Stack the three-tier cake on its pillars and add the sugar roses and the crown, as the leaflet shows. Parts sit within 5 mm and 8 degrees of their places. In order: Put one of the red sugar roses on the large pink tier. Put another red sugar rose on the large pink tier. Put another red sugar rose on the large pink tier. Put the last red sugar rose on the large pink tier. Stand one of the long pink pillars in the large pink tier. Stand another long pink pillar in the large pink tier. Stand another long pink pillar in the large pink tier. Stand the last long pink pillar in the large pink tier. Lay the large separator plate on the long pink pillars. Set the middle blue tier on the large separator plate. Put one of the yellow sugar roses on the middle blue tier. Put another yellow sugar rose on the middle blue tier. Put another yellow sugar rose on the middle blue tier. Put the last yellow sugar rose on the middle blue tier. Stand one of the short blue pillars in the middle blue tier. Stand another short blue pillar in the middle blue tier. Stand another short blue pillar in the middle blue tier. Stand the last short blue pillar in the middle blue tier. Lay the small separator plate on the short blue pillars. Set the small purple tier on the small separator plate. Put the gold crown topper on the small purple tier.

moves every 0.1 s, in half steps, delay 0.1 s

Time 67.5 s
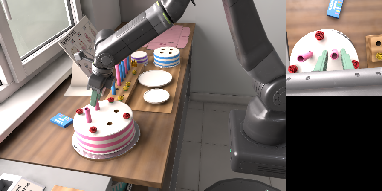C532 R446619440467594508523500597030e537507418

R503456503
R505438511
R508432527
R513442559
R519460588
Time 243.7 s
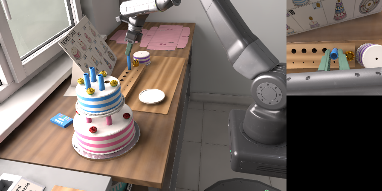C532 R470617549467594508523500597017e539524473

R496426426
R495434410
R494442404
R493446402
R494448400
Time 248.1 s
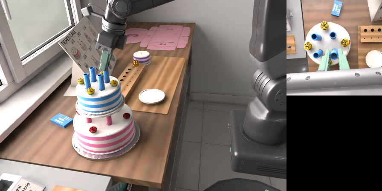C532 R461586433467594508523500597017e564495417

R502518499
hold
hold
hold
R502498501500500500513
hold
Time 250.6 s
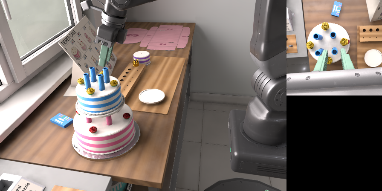C532 R462578433468594508523500597030e568494417

R552530552498500492500
R552552564497500490500
R547564570497500488500
R542568569499500488500
R540572568499500488500
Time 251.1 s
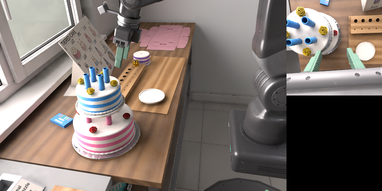C532 R475588449476597505523501597060e569494421

R536572569499500488500
R532572570499500488500
R528572569497500488500
R525574568496502487500
R524576568498500486500
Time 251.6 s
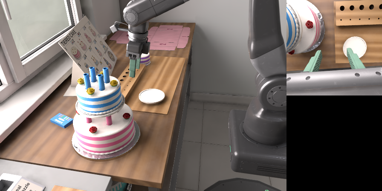C532 R483606466486599503523501597060e560497428

R517576568499500488500
R510578566499500490500
R502582560500500492500
R495582549500500492500
R494568531500500494500
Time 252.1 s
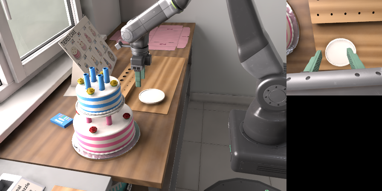C532 R487628484497600500523500597060e542507441

R495550512499500496500
R500524500
hold
R501498498
hold
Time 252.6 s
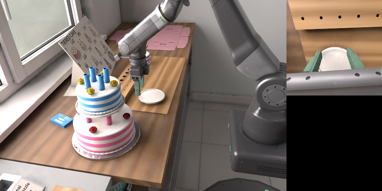C532 R485639488500600500523500597060e534514447

hold
hold
hold
R501498498
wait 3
R490508501
R482520501
R490532501
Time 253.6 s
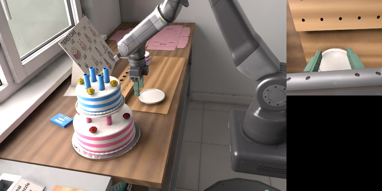C532 R484641488500600500523500597060e533514447

R508536498
R527524492
R537508490
R538498489
R537498492
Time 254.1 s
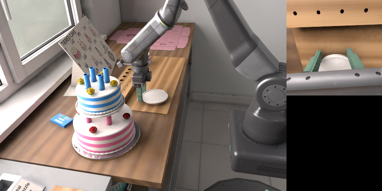C532 R489647487500600500523500597060e532516448

R531498493
R525498493
R521498494
R519498495
hold
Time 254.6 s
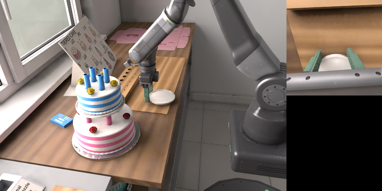C532 R496647485500600500523500597060e535513448

R501492498
R496476499
R494464500
R496472501
hold
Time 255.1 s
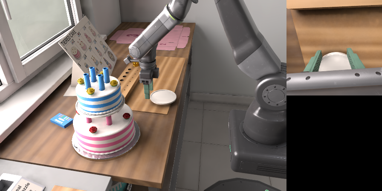C532 R495642485500600500523500597060e537511446

hold
hold
R502488499505496503460
R502478499508490506460
R502472499511480509460
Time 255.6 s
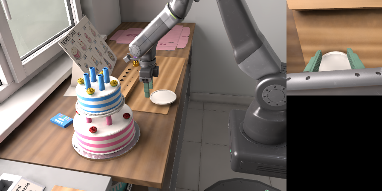C532 R495640486499600502521499598060e539510446

R503472503515472510463
R509474502517470510500
R515478502517468510500
R521482500517468508500
R525486499516468506500
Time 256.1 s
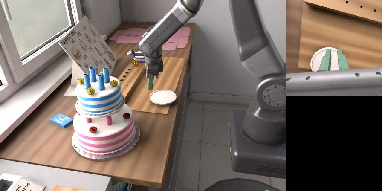C532 R497634486488598514495485599015e547504440

R525492499516466506500
R525496499514466506500
R525498499514466504500
R525498499516466504500
R525498499516466504500
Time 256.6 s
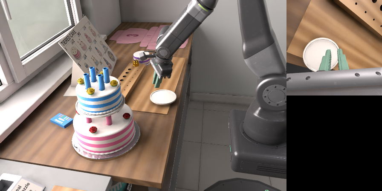C532 R503632486477595522466471590015e553501438

R522498498514466504500
R522500498512466505500
R524502497512466505500
R524502497514466506500
R522502498514466506500
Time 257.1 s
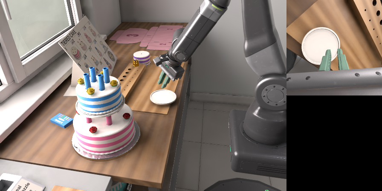C532 R509632486466591524442459570015e558499438

R524502497512466507500
R524502495512466507500
R526504495511466509500
R526504495511466509500
R527506494512466511500
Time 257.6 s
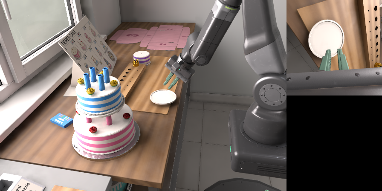C532 R516634485450584521426446540015e561499444

R527506494512468513500
R527506494510468514500
R529508494509468516500
R533510493508470521500
R533510493507474525500
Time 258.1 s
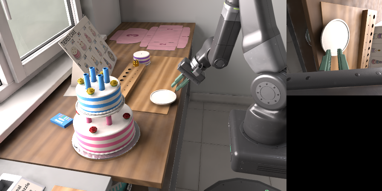C532 R524636483434574511427433512015e564503459

R533512491506478527500
R535512490505482532500
R533512493502488535500
R533512493500494537500
R529512494498498538500
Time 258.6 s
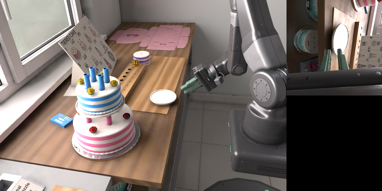C532 R532639482416554503446416500015e572515483

R527514494496502537500
R526516495496506537500
R522518496496510537500
R513522496498508536500
R503524495501504533500
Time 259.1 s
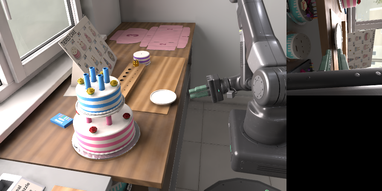C532 R540644481402519507481402504015e595551515

R493518496505500526500
R486506496509496516500
hold
R495500497
R499500498500500500500
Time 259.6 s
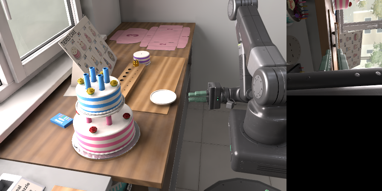C532 R538646480400506506494400500015e596564521

hold
R498500501
R484496501500500494500
R467492501500500485500
R454490500499500482500
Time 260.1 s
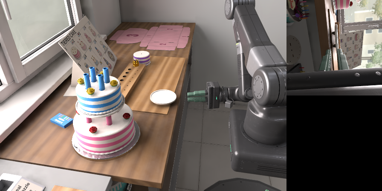C532 R534645481401510506490401500015e587560519

R451490502498500480500
R455494502500500485500
R463500500500500494500
R469504501
R473504501
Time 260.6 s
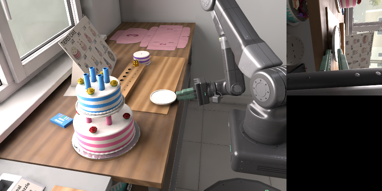C532 R524645481402521505479402501015e566550510

R484504501
hold
hold
R501498498
R501498498501500502485
R501496498500500508500
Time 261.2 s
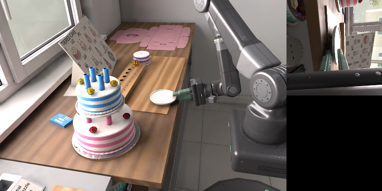C532 R521645482402521506480402501015e559550508

R501496498501500516500
R501496498502500522500
R501498498502500522500
hold
hold
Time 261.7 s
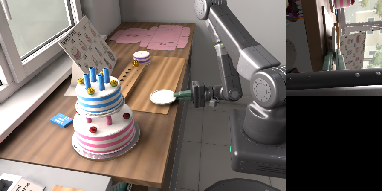C532 R521645481400506506494400500006e561560514

R501498498501500502500
hold
hold
R498478499
R496452499
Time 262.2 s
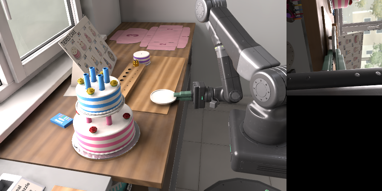C532 R521644481400504506496400500006e562560514

R484426502500498500500
R473410506
R460404497500498500500
R451406483501498502500
R448410469501496502500
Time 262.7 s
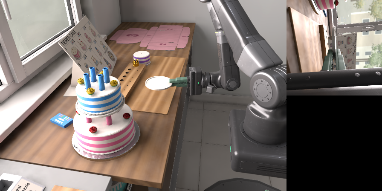C532 R514623481400505504495400500006e555530492

R447412461
R449416452500498500500
R449420446500496500500
R452422441
R453422438502496501500
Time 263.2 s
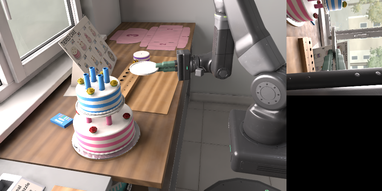C532 R500600470400505501495400500006e554506455

R452426435
R450428435500496500500
R449430431500496500500
R451432431500496500500
R449436429500496500500
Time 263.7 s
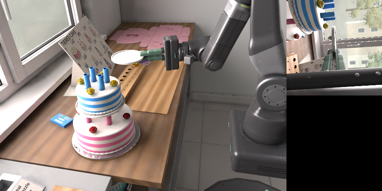C532 R486581452400504497496400499006e572494426

R446442428500496500500
R442450427500496500500
R440464428500496500500
R444494443
R452526462500498500500
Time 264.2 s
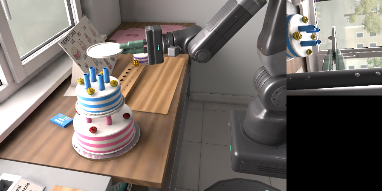C532 R471568433400504494496400500006e580492418

R470544482
R488544495500498500500
R500528500
hold
R502500501
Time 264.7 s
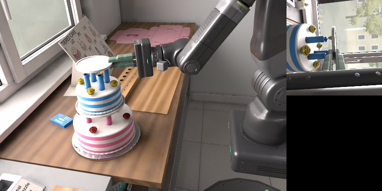C532 R465577429400505493495400500006e567494418

hold
hold
R501504502
R501510502501500502500
R501514502
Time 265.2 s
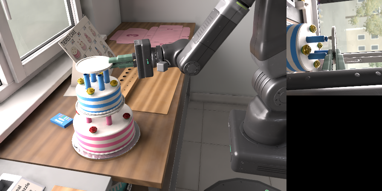C532 R466578429400505493495400500006e566495418

R501516502
R501514502
R502512499
R502510499
hold
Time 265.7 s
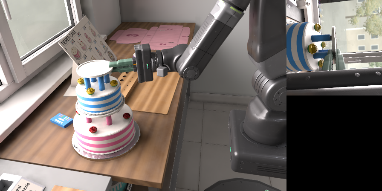C532 R465582430400504493496400499006e561496418

R500502500
hold
hold
R502498499
R502498499500500500510
hold
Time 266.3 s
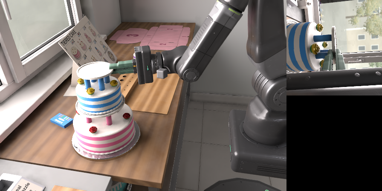C532 R465583430400504493496400499006e559497418

hold
hold
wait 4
R502500501
hold
R501500502
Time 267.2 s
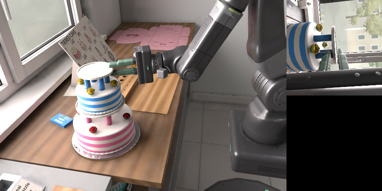C532 R466583430400504493496400499016e559497418

hold
hold
R523498502
R541498505
R542498517495504497500
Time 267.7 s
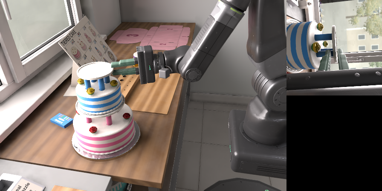C532 R468583430400504493496400499016e560496418

R532502526491506492500
R519502522494504493500
R507500509
hold
hold
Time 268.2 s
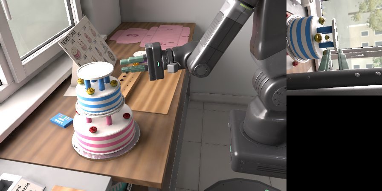C532 R474583434400508496492400504016e566495419

R510502520495506497540
R516504543490512493540
R515508567484520488540
R507514583481524485540
R502516589477526486540
R500518587475526486540
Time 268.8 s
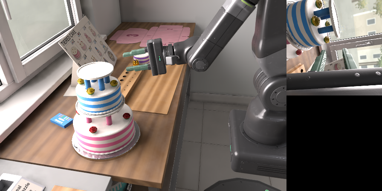C532 R476585450402517509485403518061e571494422

R500518581475526486540
R502518579475526486521
R503516576473526487500
R502516574473524487500
R503516570474524489500
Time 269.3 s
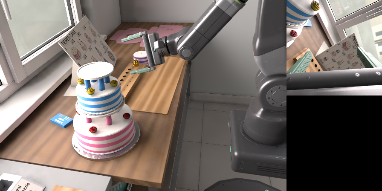C532 R476590471409534525480413545110e570494426

R503516568474526489500
R504516565474526489500
R504516565474526491500
R506516565473526491500
R505514563473526491500
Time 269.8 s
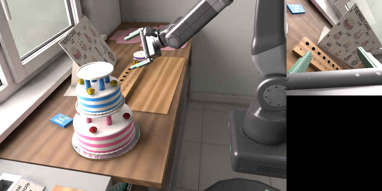C532 R477595490420549535486429569110e568495431

R505514563474528491500
R505514561475528493500
R507514560475528493500
R509514562475528493500
R509512562477528492500
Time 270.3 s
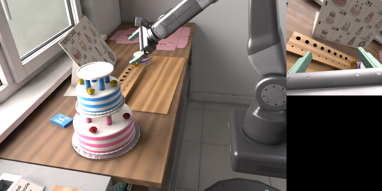C532 R478599504433563539500447585110e564497436

R509514560477528492500
R508514558477528494500
R508514558477530494500
R506514559477530494500
R508514558477530494500
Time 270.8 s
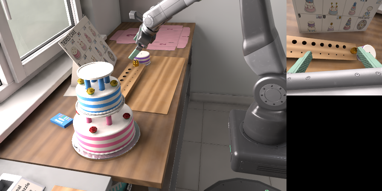C532 R480603522450577539523468592110e556501446

R508514556477530494500
R508514556480532495500
R508514558482532495500
R508514558482532495500
R509514560480532495500
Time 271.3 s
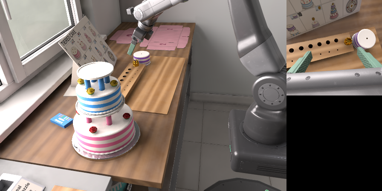C532 R481607537463586536546483587110e551507454

R509514560482532495500
R509516562482532495500
R510516564484534496500
R508518566484534496500
R508518566484534496500
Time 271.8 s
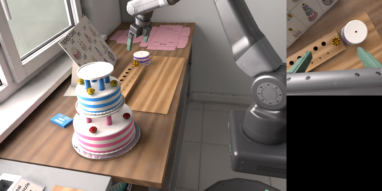C532 R483612554478593529570495571110e544517468

R510522570487536498500
R509526574489536497500
R509534576489534497500
R510544572489532497500
R509548545491526496500
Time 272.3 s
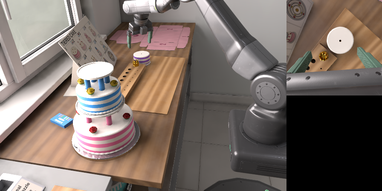C532 R486621576490597521591500542110e535541488

R505544519491518496500
R501524504
R502508499
hold
hold
